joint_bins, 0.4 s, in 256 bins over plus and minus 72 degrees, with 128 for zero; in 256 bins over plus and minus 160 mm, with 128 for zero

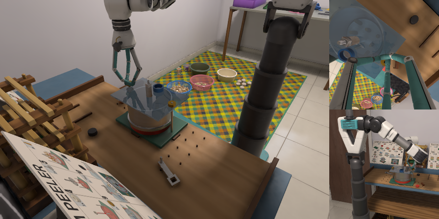R joints 6 54 -17 118 54 -98 117, 425 -394 169, 1 1 -100, 10 -100 -1, 14, tips 0 -12 199, 5 -11 194, 16 3 190. Torso joints 539. Base. Camera 866 171 567, -60 -53 -60, -65 76 -2

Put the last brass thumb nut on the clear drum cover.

127 125 131 128 126 126 143 32 128 108 133 150 137 134 108 141 134 128 128 128 128
